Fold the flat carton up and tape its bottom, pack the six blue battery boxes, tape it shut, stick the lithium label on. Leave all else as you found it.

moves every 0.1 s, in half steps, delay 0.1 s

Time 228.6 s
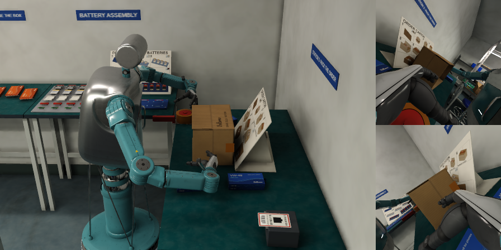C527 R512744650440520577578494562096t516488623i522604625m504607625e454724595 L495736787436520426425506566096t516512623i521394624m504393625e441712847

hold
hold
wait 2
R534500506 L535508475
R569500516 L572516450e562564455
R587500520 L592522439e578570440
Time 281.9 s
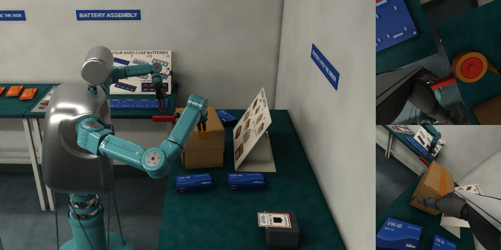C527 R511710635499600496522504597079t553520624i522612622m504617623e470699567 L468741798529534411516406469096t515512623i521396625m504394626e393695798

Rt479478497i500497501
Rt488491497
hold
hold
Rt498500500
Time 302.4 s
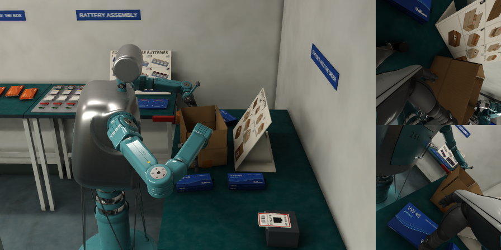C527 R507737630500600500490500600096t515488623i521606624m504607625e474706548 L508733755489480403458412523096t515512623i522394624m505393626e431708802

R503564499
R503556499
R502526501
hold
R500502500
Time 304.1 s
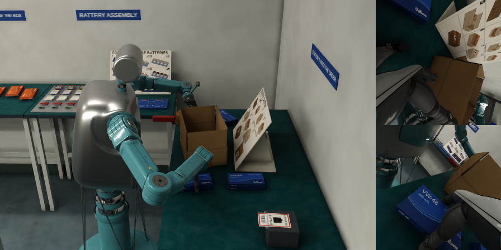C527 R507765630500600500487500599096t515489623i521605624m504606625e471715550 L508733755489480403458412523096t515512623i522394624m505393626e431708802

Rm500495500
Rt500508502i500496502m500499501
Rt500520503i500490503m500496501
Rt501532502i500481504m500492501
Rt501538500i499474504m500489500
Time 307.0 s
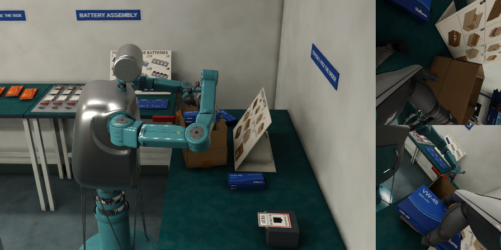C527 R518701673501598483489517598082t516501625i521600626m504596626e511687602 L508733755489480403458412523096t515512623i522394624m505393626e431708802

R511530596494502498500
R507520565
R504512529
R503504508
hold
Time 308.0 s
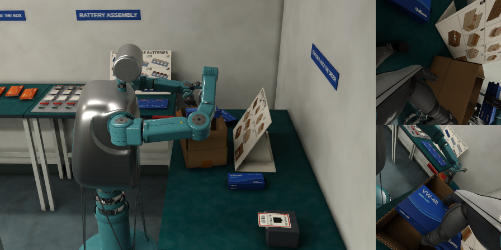C527 R520707690502598479489521597082t516501625i521600626m504596626e511686615 L508733755489480403458412523096t515512623i522394624m505393626e431708802

R491592507
R497590503
R500590500t501532499i498475503m501492501e496548483
R500590500e495546485
R500590500e492548488
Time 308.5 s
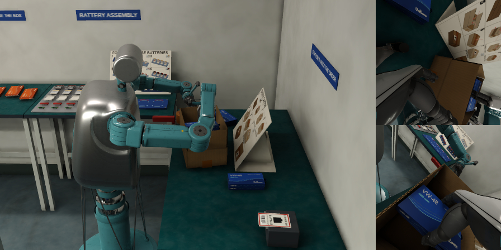C527 R519731692502598479490521597082t516501625i521600626m505596626e510702612 L508733755489480403458412523096t515512623i522394624m505393626e431708802

R500588500e491548490
R500580500e490540492
R500570500
R500552500
R500542500
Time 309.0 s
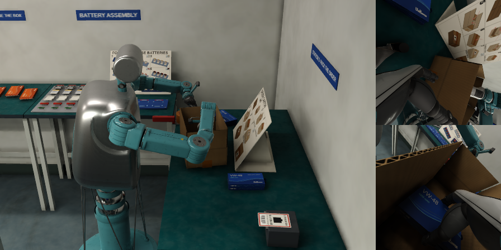C527 R518752692502598479489521597083t516501625i520600626m505596627e508712610 L508733755489480403458412523096t515512623i522394624m505393626e431708802

R500536500
R500534500
R500522500
hold
hold
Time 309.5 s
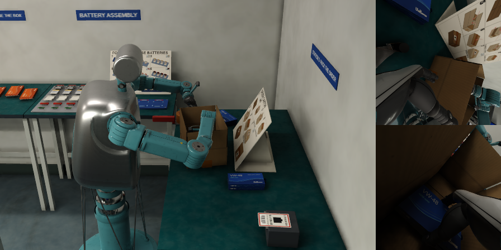C527 R519760692502598479489521597083t516501625i520600626m505596627e506716610 L508733755489480403458412523096t515512623i522394624m505393626e431708802

hold
Rt500516501i500487502m500496500 L526494521523506491500
R500500500t499500500i500499500m500499500 L553488540546510481500
Rt500499500i500501500m500501500 L566482546556512476500
Rt500499500i500502500m500502500 L564484546558512477500
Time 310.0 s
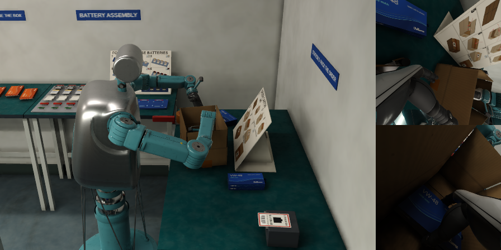C527 R519761692502598479490521597086t515498625i520602625m505597627e506716610 L516732761482507402449414503096t515512623i522394624m504393626e439706801

R498500499t500499501i500501500m500503500 L563488548558512477500
R500496500t500499501i500501500m500504500 L562494545558514477500
R500468500t501498500 L563498543560514478500
R500434500t501499500 L561504542560512478500
R500408500t500496499m500501500 L559510542558512477500
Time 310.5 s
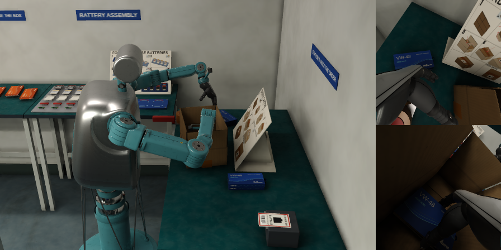C527 R519754692502598480490521597093t516495625i521604625m505601627e507713610 L533733774478558422432434470096t515512623i522394624m504393626e454700795

R500398500t500496499m500502499 L558516539558514477500
R500394500t499496499i500499500m499503499 L557522537559514475500e521484489
R499392502 L555530536559512475500
R499390502i501500500 L553534535558512477500
R501392496e508432514 L552536533558514477500
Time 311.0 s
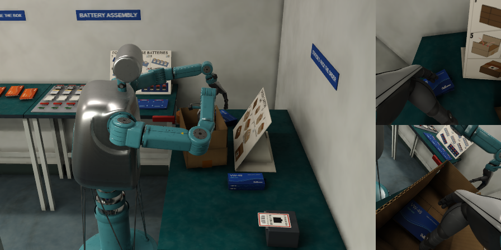C527 R518729692502598480489520597096t515490624i521603625m504604626e510701612 L546740784486590459418466454096t515512623i522394624m504393626e460697792

R503406480497506501500t500499500 L552538533559514475500
R506426457497516501500 L549536529553512478500
R511452425497530503500 L530524518535508486500
R518476398495542502500
R519486383494546504500
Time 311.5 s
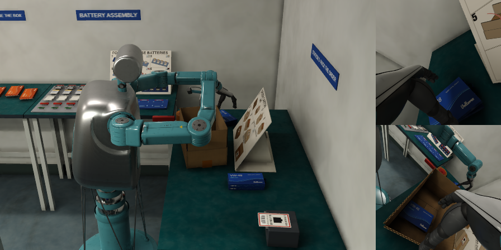C527 R521709677497597477509523597096t515489623i521604625m504604626e511689602 L557747793500600500411500455096t515512623i522394624m504393626e463700790

R519488383494546504500
R519490383494546504500e472492404
R520494381492548503500e466490408
R521496382492548503500e462494413
R523500383494546504500e458498420
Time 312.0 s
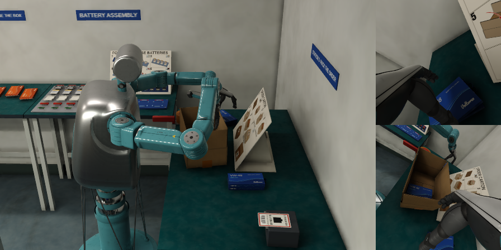C527 R525706646484596477548528583096t515489623i521604625m504604626e503688577 L557747793500600500411500455096t515512623i522394624m504393626e463700790

R523508383494546504500 L502500501
R523514383492546503500
R524518385492546503500
R526520386494546504500
R525524390494544504500
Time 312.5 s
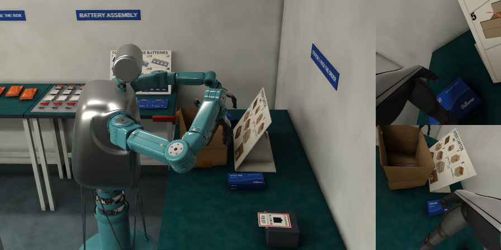C527 R531710615471594482576534555096t515489623i521604625m504604626e490689559 L557748793500600500411500455096t515512623i522394624m504393626e463700790

R522522402494538504500
R514514435495526502500
R508506469496512500500
R504502491498504499500
hold
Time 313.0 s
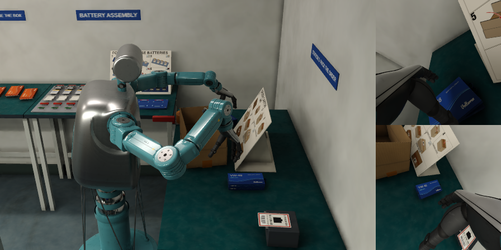C527 R534713600466593485585537537096t515489623i521604625m504604626e484690553 L557748793500600500411500455096t515512623i522394624m504393626e463700790

hold
hold
L492538503
L487572506
L487584506
L495570502
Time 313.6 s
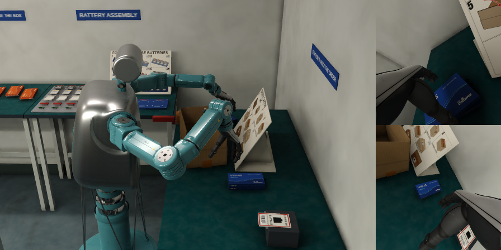C527 R534713600466593485585537537096t515489623i521604625m504604626e484690553 L556757793500600500411500455096t515512623i522394624m504393626e461705790

L500544500
hold
hold
Lt500494502m500503500
Lm500505500
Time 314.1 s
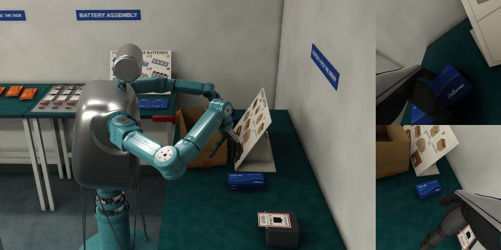C527 R534713600466593485585537537096t515489623i521604625m504604626e484690553 L555765794500600500411500455096t515512623i522394624m504393626e461707789

hold
Lt500498501m500499500
L500500500t500486503i499510503m500502501
Lt500472504i499519505m500507501
Lt501461502i499526505m500512501
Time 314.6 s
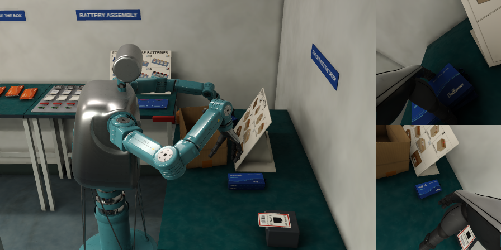C527 R534713600466593485585537537096t515489623i521604625m504604626e484690553 L555764793500600500411500455094t515506625i521395624m505399626e461707789

Lm500510500
Lt502464501i499527505
Lt502466500i499525505
hold
hold
hold
Lt503468500i498525504m500508500
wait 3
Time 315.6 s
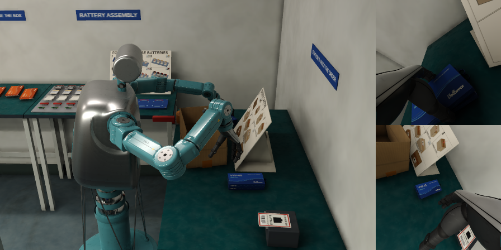C527 R534713600466593485585537537096t515489623i521604625m504604626e484690553 L556764794501600500411500455087t515502625i521397625m504403626e461707789

hold
L498464499e499480508
Re499496497 L497426497499502502500t503466501i499523504m500506500e495464513
L495398490502516501500e492456516
L491392479503532503500
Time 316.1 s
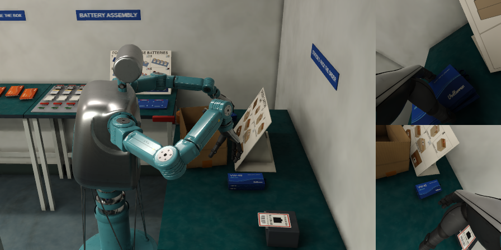C527 R534713601466593485585537537096t515489623i521604625m504604626e484690553 L555755793500600500410500457087t515503625i521398625m504405626e461703791

L487388472502544505500
L484388468502552507500
L484386464503554508500
L482384463503554508500
L481386461502554507500
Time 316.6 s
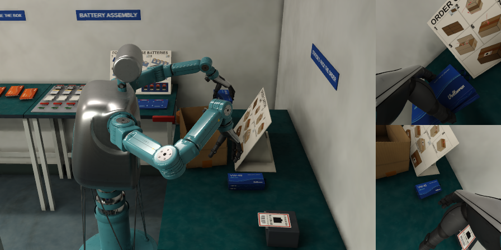C527 R534713600466593485585537537096t515489623i521604625m504604626e483689553 L550723784495600505400495502087t515503625i521398626m504405626e459690793

L480390458502554507500e521450484
L473398447502554505500e521448484
L467410434504554506500
L458434418503554508500
L451458404503554508500
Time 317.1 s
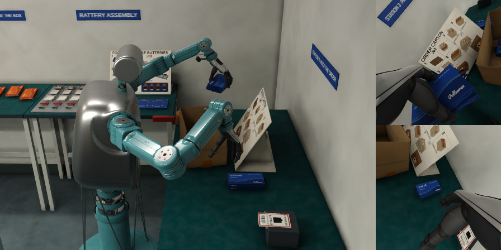C527 R534713600466593485585537537096t515489623i521604625m504604626e483690553 L542699769494599510414489549087t515503625i521398626m504405626e463680789

L447486398502554507500
L445508396502554507500
L446522394503554508500
L446526394503554508500e518510486
L445528396502552507500e522510483
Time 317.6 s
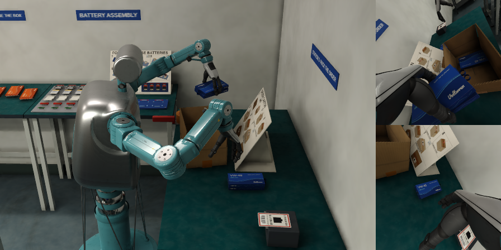C527 R534713600466593485585537537096t515489623i521604625m504604626e483690553 L528700742495598517448483584087t515503625i521398626m504405626e467681787

L445530396502552507500e526512478
L448530401502550507500
L453526409502546507500
L470518439500532504500
L485508471499516502500
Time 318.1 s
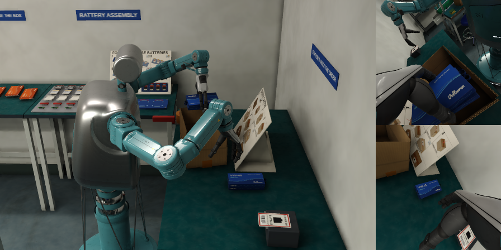C527 R534713600466593485585537537096t515489623i521604625m504604626e483690553 L516706720498598521485479597087t515503625i521398626m504405626e473684782

L495502492499504502500
L499500497
hold
hold
hold
L505538498
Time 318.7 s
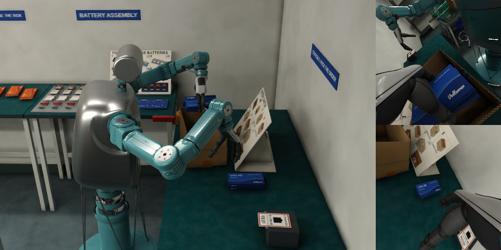C527 R534713600466593485585537537096t515489623i521604625m504604626e483690553 L515707718498598521489479597087t515503625i521398626m504405626e474685780

L508576495
L506592496
L503590499e489540511
L500590500t502464500i499520503e488538510
L500590500
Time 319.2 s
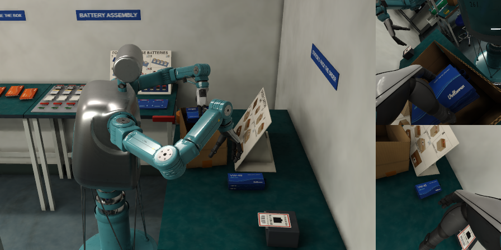C527 R534713600466593485585537537096t515489623i521604625m504604626e483690553 L517727718498598521489479597087t515503625i521399626m504405626e472695782

L500590500
L500588500
L500578500
L500566500
L500554500
